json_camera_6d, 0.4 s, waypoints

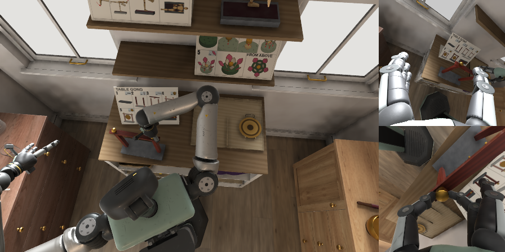R -206 60 1237, 0 39 92, -67 -68 29, 21, tips 0 -20 144, 23 79 145, 0 19 146, -23 81 144. L -674 94 1022, 20 -50 84, 90 -23 -36, 126, tips 0 76 145, 23 -74 147, 0 -74 147, -23 -74 147. Base. Camera 1479, 0 -39 -92
{"right": {"position": [-0.206, 0.060, 1.237], "rotation": [-0.738, 0.620, -0.266, -0.675, -0.678, 0.291], "gripper": 0.021, "thumb": [0.000, -0.020, 0.144], "index": [0.023, 0.079, 0.145], "middle": [0.000, 0.019, 0.146], "ring": [-0.023, 0.081, 0.144]}, "left": {"position": [-0.674, 0.094, 1.022], "rotation": [-0.376, -0.834, -0.405, 0.905, -0.234, -0.356], "gripper": 0.126, "thumb": [0.000, 0.076, 0.145], "index": [0.023, -0.074, 0.147], "middle": [0.000, -0.074, 0.147], "ring": [-0.023, -0.074, 0.147]}, "base": [0.000, 0.000, 0.000]}

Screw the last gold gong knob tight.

{"right": {"position": [-0.205, 0.060, 1.236], "rotation": [-0.767, 0.590, -0.253, -0.642, -0.705, 0.301], "gripper": 0.000, "thumb": [0.000, -0.012, 0.141], "index": [0.023, 0.079, 0.145], "middle": [0.000, 0.007, 0.142], "ring": [-0.023, 0.081, 0.144]}, "left": {"position": [-0.674, 0.095, 1.022], "rotation": [-0.375, -0.834, -0.405, 0.905, -0.235, -0.356], "gripper": 0.126, "thumb": [0.000, 0.076, 0.145], "index": [0.023, -0.074, 0.147], "middle": [0.000, -0.074, 0.147], "ring": [-0.023, -0.074, 0.147]}, "base": [0.000, 0.000, 0.000]}
